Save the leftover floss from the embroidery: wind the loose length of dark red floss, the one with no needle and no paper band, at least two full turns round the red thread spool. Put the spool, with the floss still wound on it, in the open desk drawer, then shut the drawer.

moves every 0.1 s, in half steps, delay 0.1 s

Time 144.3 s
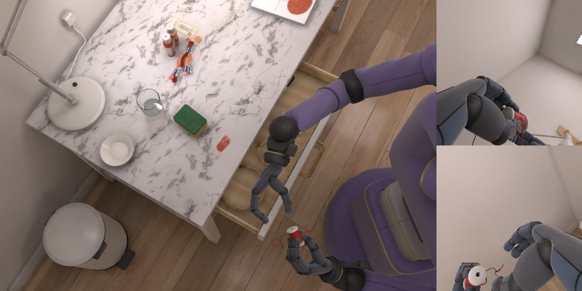C569 R518745299539532414408514463044t516510606i526570607m507570607e575759389 L530748281454462581571539559008t520473606i526450607m507450607e636777243

R516470498510490501500
R512476497506492501500
R508486497504496500500
R504492498502498500500
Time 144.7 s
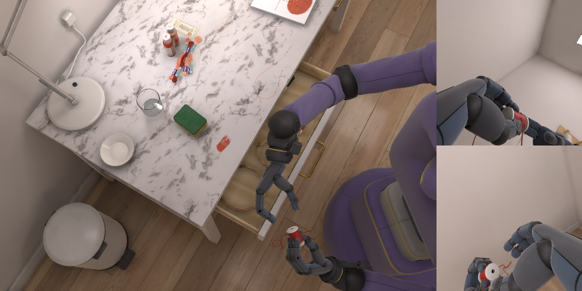C569 R521740298545538419411516458044t516510606i526570607m507570607e571755389 L530748281454462581571539559008t520473606i526450607m507450607e636777243

R502496500
hold
R502498500
R505500495t500501500i500499500m500499500
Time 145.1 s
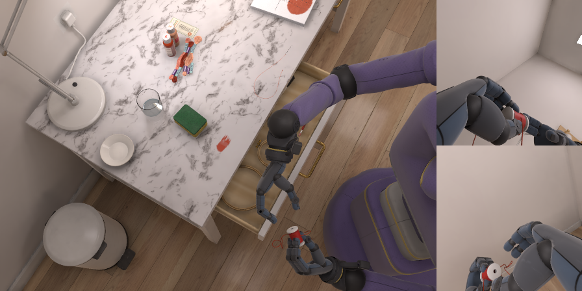C569 R521740298545538419411516458044t516510606i526570607m507570607e571755389 L530748281454462581571539559008t520473606i526450607m507450607e636777243

R510508481
R518514470
R520518464
R520516466
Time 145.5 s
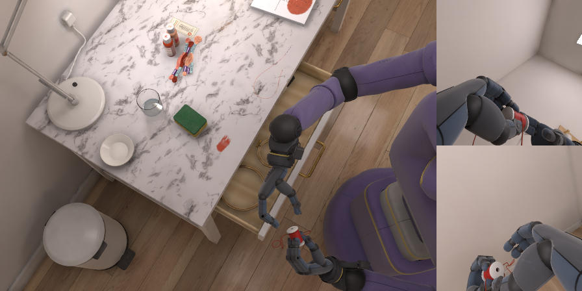C569 R523742294545538419411516458043t517511606i526569607m507569607e572757386 L530748281454462581571539559008t520473606i526450607m507450607e636777243

R515512472
R513506479
R512504485
R509502489
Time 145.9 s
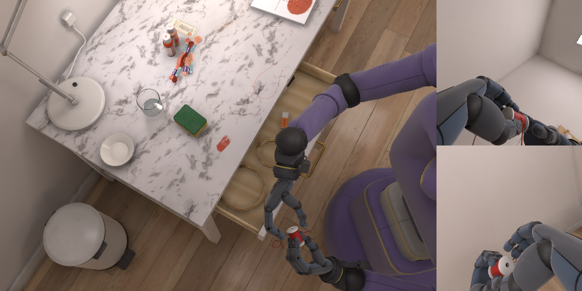C569 R526745289545538419411516458042t517511606i526569607m507569607e573759383 L530748281454462581571539559008t520473606i526450607m507450607e636777243

hold
R502498498
R502498500t500503500i500496500m500496500
Rt500505500i500495500m500495500
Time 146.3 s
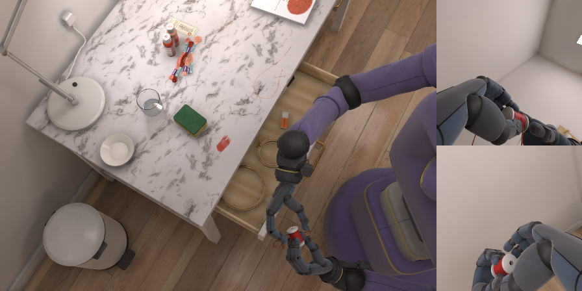C569 R526746287545538419411516458042t517511606i526569607m507569607e573759383 L530748281454462581571539559008t520473606i526450607m507450607e636777243

Ri500495500m500495500
Rt500504500i500495500m500495500
Rt500504500i500495500m500495500
Rt500504500i500495500m500495500
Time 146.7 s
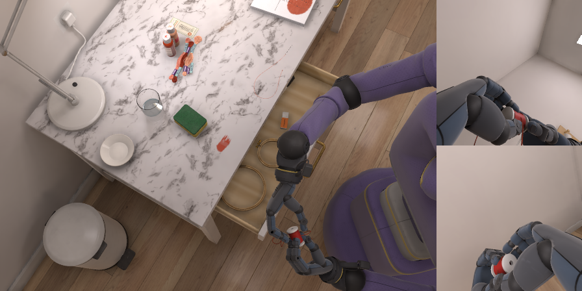C569 R526746287545538419411516458031t517516606i526563607m507563607e573759383 L530748281454462581571539559008t520473606i526450607m507450607e636777243

Rt500504500i500495500m500495500
Rt500504500i500495500m500495500
Rt500505500i500494500m500494500
Rt500505500i500494500m500494500 Lt499484495i500511495
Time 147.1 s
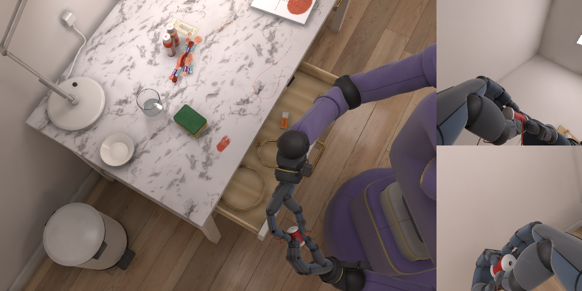C569 R526746288545538419411516458022t517520606i526558607m507558607e573759383 L530748281454462581571539559008t520474606i526450607m507450607e636777243

Rt500499500i500494500m500494500 Lt499482494i500512494m500507497
Ri500493499m500493499 Lt499480493i500513494
Ri500492499m500492499 Lm500507497
Ri500492499m500492499 Li500513494m500507497
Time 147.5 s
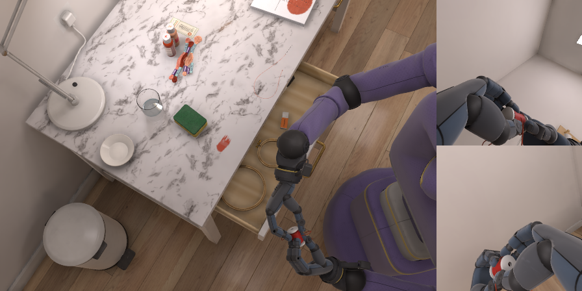C569 R526746288545538419411516458020t517518606i526554608m507554608e573759383 L531748281454462581571539559007t519474606i526451606m507451606e636777243

Ri500492499m500492499
Ri500491498m500491498
Ri500490498m500496498
R508498497i500490498
Ri500490498
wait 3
Rt500507499i500493497m500494497
Rt501515497i500488495m500491496
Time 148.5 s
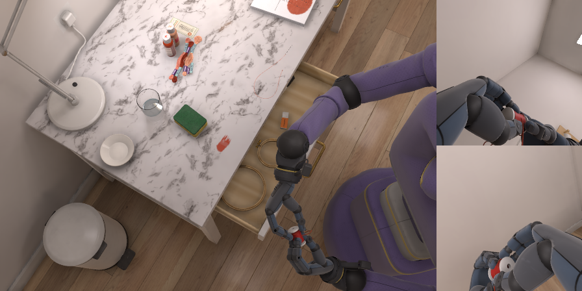C569 R526746288544538419410516459019t517517606i526552609m507552609e573759383 L531748281454462581571539559007t519474606i526452606m507452606e637777243

Rt501522495i500483492m500488495
Rt502525493i500481491m500487495
hold
hold
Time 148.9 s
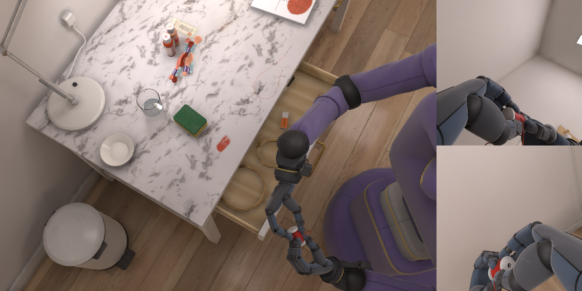C569 R526746288544538419410516459016t518520606i526551608m507551608e573759383 L531748281454462581571539559006t520474606i526452606m507452606e637777243

Rm500487494
hold
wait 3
L502498500500500500500
hold
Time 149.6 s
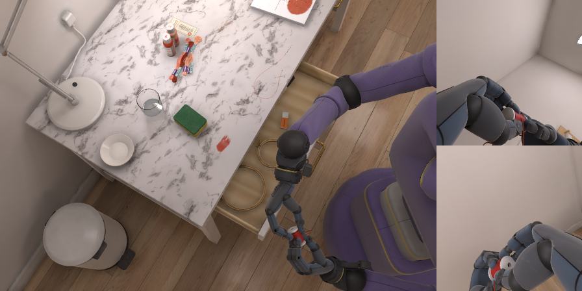C569 R526746288544538419410515459016t518520606i526551608m507551608e573759383 L531748281454463580571539559006t520474606i526452606m507452606e637777243

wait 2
Li500511495m500505498
Lt498490497i500501498m500497500
Lt497506500i500486501m500485501
Lt497515500i500479501m500480501
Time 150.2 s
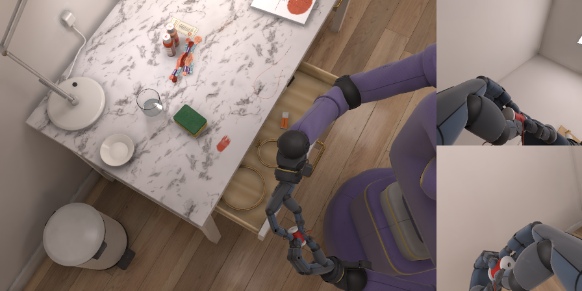C569 R526746287544538419410516458014t518521606i526550608m507550608e573759383 L531748281453463580571539559011t519475606i526448606m507448606e637777243

Lt497517500i500479501m500482501
Lt499512500i500481501m500486501
Lt500505500i500493500m500495500
Lt500501500i500499500
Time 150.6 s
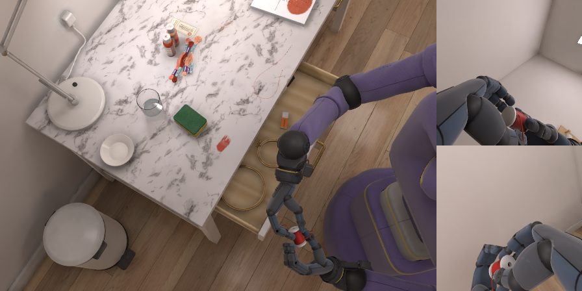C569 R527746287545538419411516458013t519521606i526549607m507549607e573759383 L531748281454463580571539559046t517490606i526429607m507429607e637777243

hold
Li500501500
L504498497
L510504485
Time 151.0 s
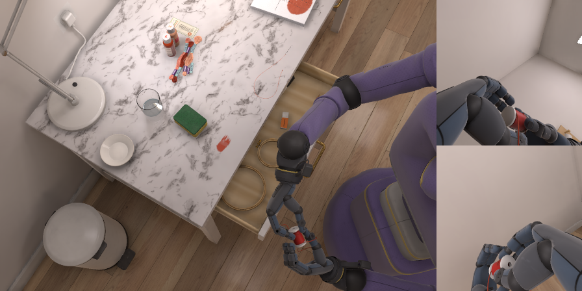C569 R526746287545538419411516458013t519521606i526549607m507549607e573759383 L531748281454463580571539559045t516490606i526430607m507430607e637777243

L515510472500500502500
L523516458
R500494504 L528520453
R492488519 L530520451
